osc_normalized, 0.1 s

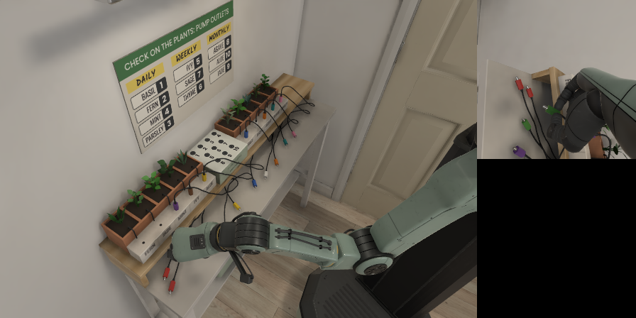R 613 -369 106, -10 -53 -85, 93 -36 11, 0, tips 22 42 128, 25 67 131, 8 53 80, -14 50 71. Base. Camera 733 48 884, -39 -57 -72, -83 56 0

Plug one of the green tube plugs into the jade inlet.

[0.017, -0.038, 0.079, -0.130, 0.036, 0.045, 1.00, 0.000, 0.000, 0.000, 0.000, 0.000, 0.000, 0.000, 0.000, 0.000, 0.000, 0.000, 0.000, 0.000, 0.000, 0.000]
